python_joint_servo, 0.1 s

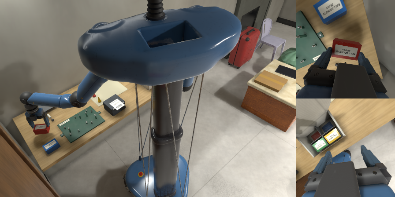R joints 9 5 120 2 -111 -9, 484 -273 1074, 26 0 -97, 1 -100 1, 94. L joints 66 32 63 -7 -96 101, 272 718 975, -12 2 -99, 20 98 0, 85. Torso joints 830. Base. Camera -790 277 2049, 69 -19 -70, -30 -95 -4
right.servo_j([0.161, 0.093, 2.094, 0.040, -1.930, -0.150])
right.gripper.move(0.094)
left.servo_j([1.156, 0.556, 1.102, -0.118, -1.682, 1.771])
left.gripper.move(0.085)
torso.move(0.830)
base.move(0.000, 0.000, 0.000)

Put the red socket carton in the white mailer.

right.servo_j([0.162, 0.094, 2.091, 0.040, -1.929, -0.150])
left.servo_j([1.099, 0.543, 1.194, -0.129, -1.758, 1.747])
left.gripper.move(0.083)
